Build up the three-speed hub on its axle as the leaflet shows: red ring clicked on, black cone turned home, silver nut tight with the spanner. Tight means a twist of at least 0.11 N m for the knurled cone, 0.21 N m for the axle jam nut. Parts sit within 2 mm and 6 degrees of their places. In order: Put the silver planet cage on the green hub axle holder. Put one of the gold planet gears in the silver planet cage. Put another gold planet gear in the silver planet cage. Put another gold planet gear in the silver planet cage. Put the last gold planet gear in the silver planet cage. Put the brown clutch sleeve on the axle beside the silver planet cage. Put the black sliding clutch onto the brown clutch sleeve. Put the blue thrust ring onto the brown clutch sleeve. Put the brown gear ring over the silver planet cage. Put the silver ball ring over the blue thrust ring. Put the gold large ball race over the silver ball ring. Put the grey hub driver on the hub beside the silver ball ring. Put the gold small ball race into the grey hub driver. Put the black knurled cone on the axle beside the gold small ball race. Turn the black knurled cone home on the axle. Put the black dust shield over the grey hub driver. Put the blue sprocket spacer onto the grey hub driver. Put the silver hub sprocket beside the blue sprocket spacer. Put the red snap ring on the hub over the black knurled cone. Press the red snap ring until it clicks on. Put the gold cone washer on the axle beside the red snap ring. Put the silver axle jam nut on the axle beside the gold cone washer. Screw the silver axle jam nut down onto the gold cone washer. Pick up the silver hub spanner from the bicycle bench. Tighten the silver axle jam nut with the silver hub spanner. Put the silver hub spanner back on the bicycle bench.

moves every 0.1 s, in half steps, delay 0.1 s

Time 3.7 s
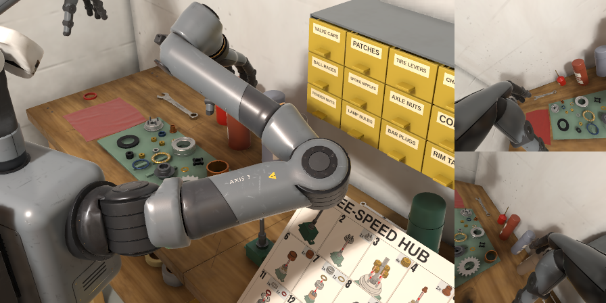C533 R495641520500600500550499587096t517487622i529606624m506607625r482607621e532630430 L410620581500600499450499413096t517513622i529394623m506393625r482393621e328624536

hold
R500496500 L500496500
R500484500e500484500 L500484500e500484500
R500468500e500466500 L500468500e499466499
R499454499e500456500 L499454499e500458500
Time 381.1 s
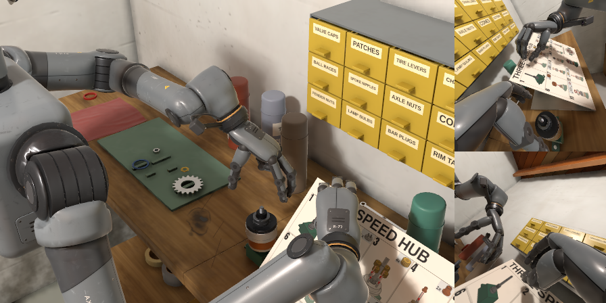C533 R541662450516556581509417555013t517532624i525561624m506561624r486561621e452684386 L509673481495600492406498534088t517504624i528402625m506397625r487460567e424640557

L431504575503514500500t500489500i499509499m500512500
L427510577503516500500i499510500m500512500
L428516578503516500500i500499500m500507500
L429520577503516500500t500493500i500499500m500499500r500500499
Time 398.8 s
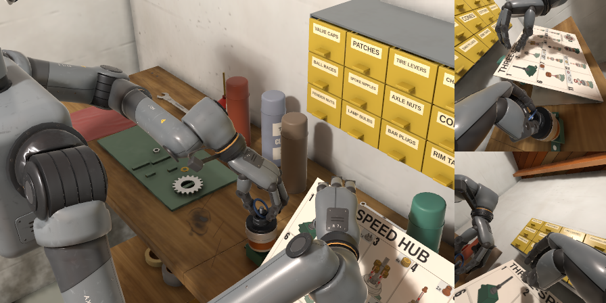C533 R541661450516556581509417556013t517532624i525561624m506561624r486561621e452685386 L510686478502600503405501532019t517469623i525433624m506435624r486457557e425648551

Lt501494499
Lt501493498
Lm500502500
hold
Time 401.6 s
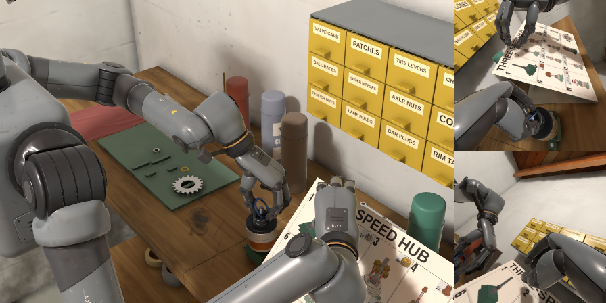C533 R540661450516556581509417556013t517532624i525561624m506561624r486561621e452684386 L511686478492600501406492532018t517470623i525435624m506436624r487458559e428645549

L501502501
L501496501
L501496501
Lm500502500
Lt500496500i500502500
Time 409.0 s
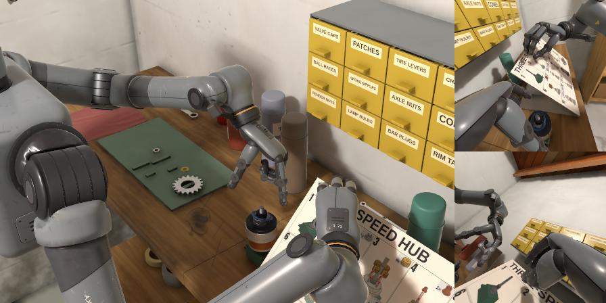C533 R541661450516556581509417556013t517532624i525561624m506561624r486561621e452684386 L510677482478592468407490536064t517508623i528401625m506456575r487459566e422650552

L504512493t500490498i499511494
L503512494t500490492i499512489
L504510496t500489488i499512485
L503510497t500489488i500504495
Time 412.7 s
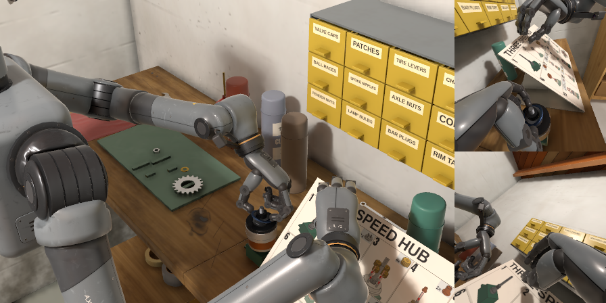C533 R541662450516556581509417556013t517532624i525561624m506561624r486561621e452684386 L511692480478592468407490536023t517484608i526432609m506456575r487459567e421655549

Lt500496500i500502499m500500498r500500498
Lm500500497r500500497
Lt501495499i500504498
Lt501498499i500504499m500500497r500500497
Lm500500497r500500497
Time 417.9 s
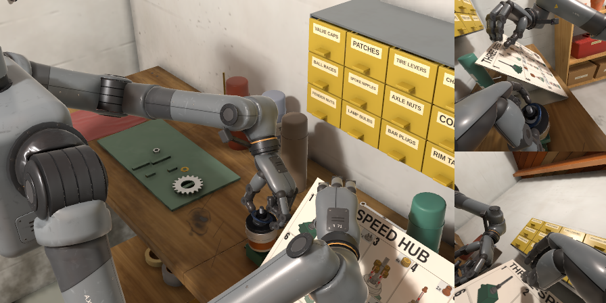C533 R541661450516556581509417556013t517532624i525561624m506561624r486561621e452684386 L511693479469593479430492571033t517487610i527420611m506456574r487460566e429650544

Lt500499500
hold
hold
L500502500t500495498
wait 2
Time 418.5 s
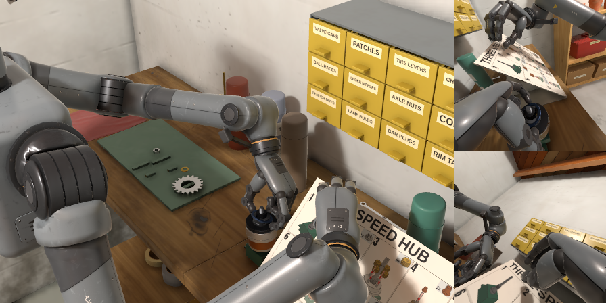C533 R541661450516556581509417555013t517532624i525561624m506561624r486561621e452684386 L511693479468592479430492571030t517485609i527420611m506456574r487460566e429650544

Lt500501501i500502500
Lt501499500i500505499m500500498r500500498
Lm500500497r500500497
Li500504499
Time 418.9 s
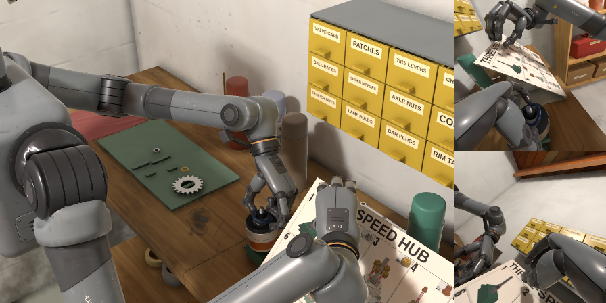C533 R541661450516556581509417555013t517532624i525561624m506561624r486561621e452684386 L511693479469592479430492571029t517484609i527421611m506456574r487460566e429650544

Lt500498500m500500497r500500497
Lm500500497r500500497
Lm500500497
Lm500500497r500499498
hold
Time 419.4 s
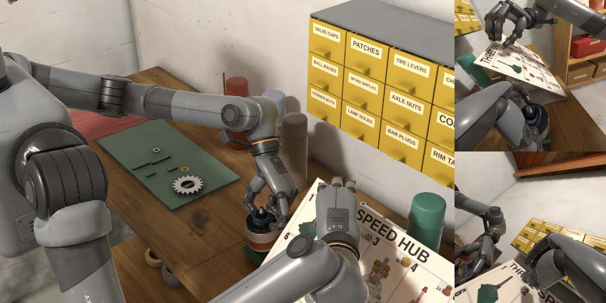C533 R541662450516556581509417555013t517532624i525561624m506561624r486561621e452684386 L511693479468592479430492571029t517484609i527421610m506456569r487460561e429650544

Lr500499499
Lr500499499
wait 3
L499498501
hold
L499496501
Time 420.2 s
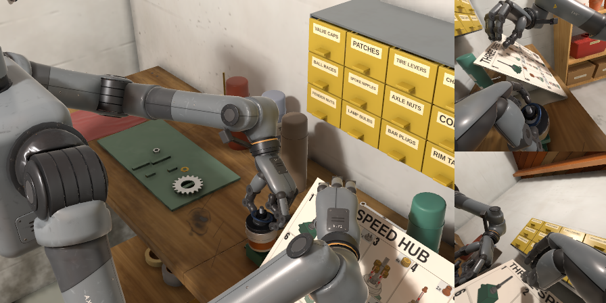C533 R541662450516556581509417555013t517532624i525561624m506561624r486561621e452684386 L511693479468592479430492571029t517484609i527421611m506456567r487458560e429650544

hold
hold
hold
hold
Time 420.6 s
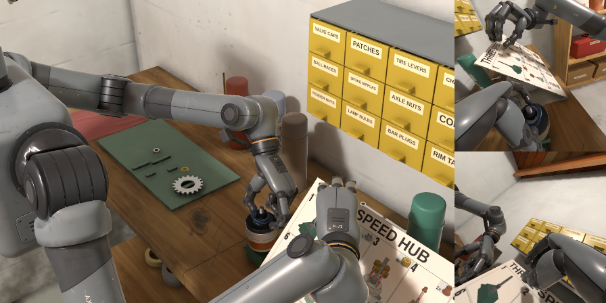C533 R541662450516556581509417555013t517532624i525561624m506561624r486561621e452684386 L511692479468592479430492571029t517484609i527421611m506456567r487458560e429650544

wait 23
Lt501498500i500505499
Lt501496500i500506499m500499498r500500499
Lr500499498
Lt500496499m500500497r500499498
Lm500500498r500499498
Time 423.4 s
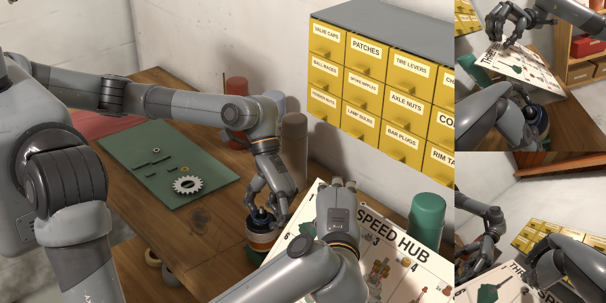C533 R541662450516556581509417555013t517532624i525561624m506561624r486561621e452684386 L511692479468592479430492571029t517483609i527421611m506455566r487458558e429650544

hold
Lm500499499
Lt501497500
hold
hold
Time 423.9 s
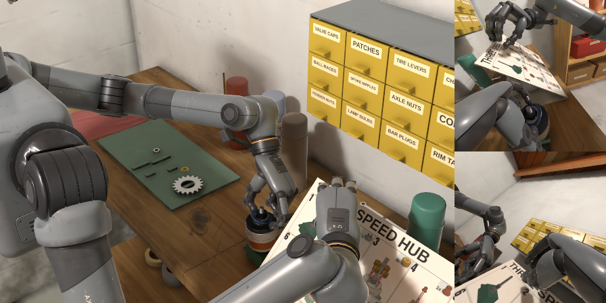C533 R541662450516556581509417555013t517532624i525561624m506561624r486561621e452684386 L511692479468592479430492571029t517483608i527421611m506455564r486457557e429650544

hold
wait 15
L499498501501500496500
L497498500504500493500
L497496500506500489500
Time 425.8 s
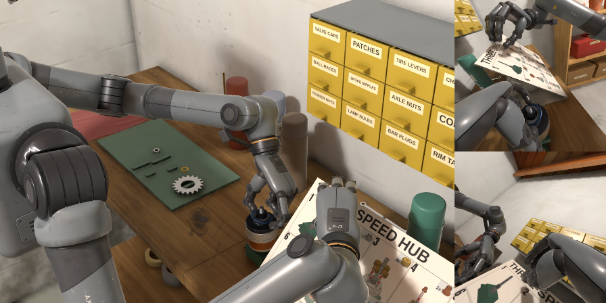C533 R541662450516556581509417555013t517532624i525561624m506561624r486561621e452684386 L511692479469593479430493571029t517483609i527421611m506455563r486457557e429650544

L497496500506500489500t501498499i500505498
L497498500506500489500i500503499
L499498499506500489500t501495498i500504498m500500501
L499500499506500486500
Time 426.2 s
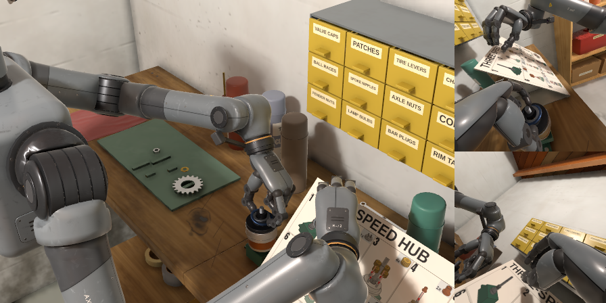C533 R541661450516556581509417556013t517532624i525561624m506561624r486561621e452684386 L511692479477596483429496570025t518482608i526426609m506455563r486457557e427651546

L500500500506500486500t500496499r500501501
L499500501506500489500t500497500
L497500500506500489500
L497500500507500487500i500503499
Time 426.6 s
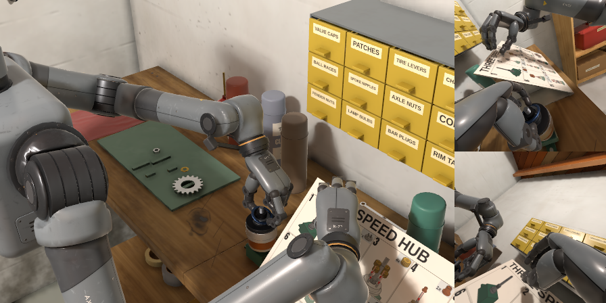C533 R541662450516556581509417555013t517532624i525561624m506561624r486561621e452684386 L511692479487598487429500570021t518478607i526427608m506455564r487458557e424652548

L499500501506500489500m500501501
L500500500t500498499i500504499
L500500500500502497500
hold
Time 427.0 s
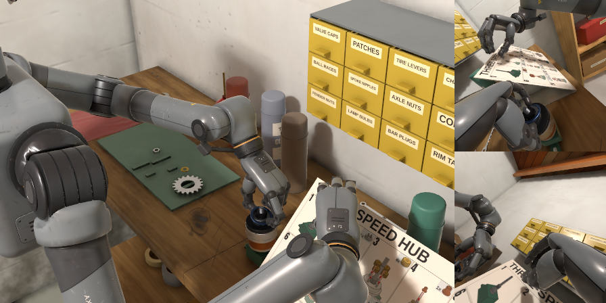C533 R541661450516556581509417555013t517532624i525561624m506561624r486561621e452684386 L511692479494599490429503570020t518478607i526428608m506456565r487458558e423653549

L499500501500500500500t500497500
hold
Li500504499
hold
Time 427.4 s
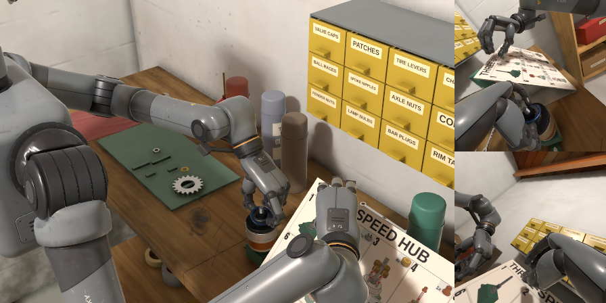C533 R541662450516556581509417555013t517532624i525561624m506561624r486561621e452684386 L511692479495599490429503571019t518477607i526428609m506456565r487458558e422653549

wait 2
L499500501
L497500503t500498500i500503499
L496500504t500499500i500501500
L494500506t500501500i500499500
L494500506t500502500
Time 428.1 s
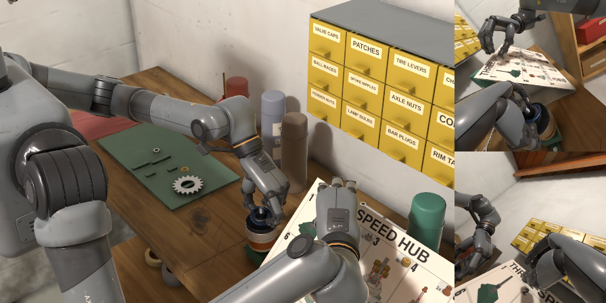C533 R541662450516556581509417555013t517532624i525561624m506561624r486561621e452684386 L511692479495599490429503571019t518477607i526427609m506456565r487458558e422653550

Lt500503500i500499499
L497500503t500503500
hold
hold
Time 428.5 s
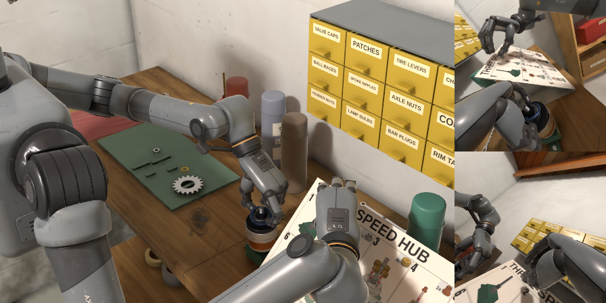C533 R541662450516556581509417555013t517532624i525561624m506561624r486561621e452684386 L510692480495599490429503571023t518479607i527424609m506456565r487458558e422653550

hold
L499498501
hold
Li500502500
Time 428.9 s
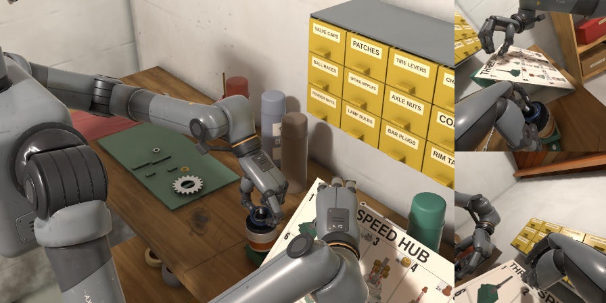C533 R541662450516556581509417555013t517532624i525561624m506561624r486561621e452684386 L510692480495599490429503571024t518480607i527423609m506456565r487458558e422653550

hold
Li500503500
hold
Li500503499
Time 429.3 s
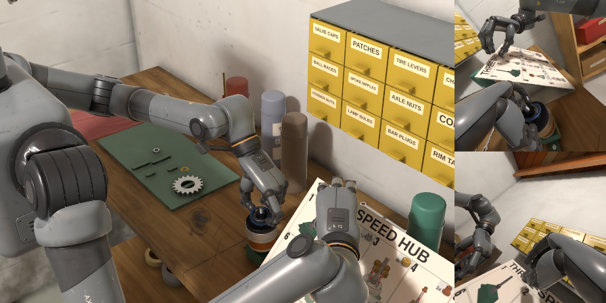C533 R541662450516556581509417555013t517532624i525561624m506561624r486561621e452684386 L510692480495599490429503571025t517480607i527423609m506456565r487458558e422653550

hold
L497500500i500503499
hold
L497498500i500503499
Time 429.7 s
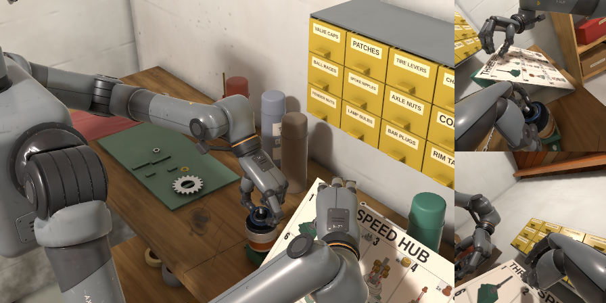C533 R541662450516556581509417555013t517532624i525561624m506561624r486561621e452684386 L510692480495599490429503571024t517480607i527424609m506456565r487458558e422653550

hold
Li500504499
L497498500
hold
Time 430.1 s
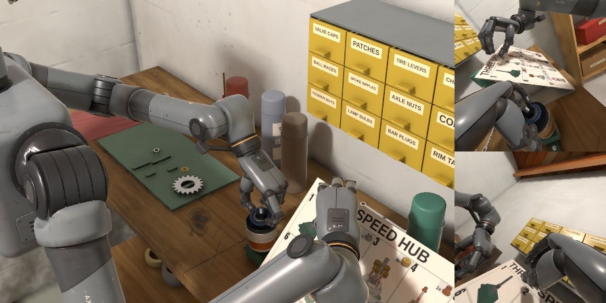C533 R541662450516556581509417555013t517532624i525561624m506561624r486561621e452684386 L510692480495599490429503571024t517480607i527424609m506456565r487458558e422653550

L497498503
hold
Li500504498
hold
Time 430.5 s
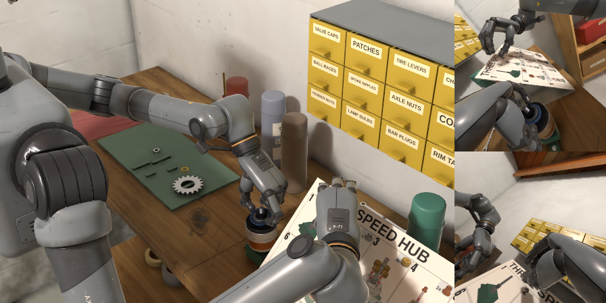C533 R541662450516556581509417555013t517532624i525561624m506561624r486561621e452684386 L510691480495599490429503571024t517480607i527424609m506456565r487458558e422653550

hold
hold
hold
hold
L496500501
